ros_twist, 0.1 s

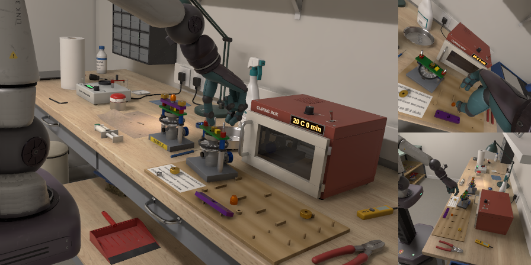R 497 -12 196, 1 1 -100, 99 -12 1, 34, tips 15 22 124, 24 72 125, 6 72 125, -10 40 65, -21 39 60. Base. Camera -97 -702 456, 58 75 -31, 80 -59 7

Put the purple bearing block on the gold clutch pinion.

twist: {linear: {x: -0.009, y: 0.002, z: -0.038}, angular: {x: 0.08, y: 0.02, z: -0.11}}
gripper: {position: 0.034}
thumb: {thumb_x: 0.000, thumb_y: 0.000, thumb_z: 0.000}
index: {index_x: 0.000, index_y: 0.000, index_z: 0.000}
middle: {middle_x: 0.000, middle_y: 0.000, middle_z: 0.000}
ring: {ring_x: 0.000, ring_y: 0.000, ring_z: 0.000}
little: {little_x: 0.000, little_y: 0.000, little_z: 0.000}
cmd_vel: {linear: {x: 0.000, y: 0.000}, angular: {z: 0.00}}
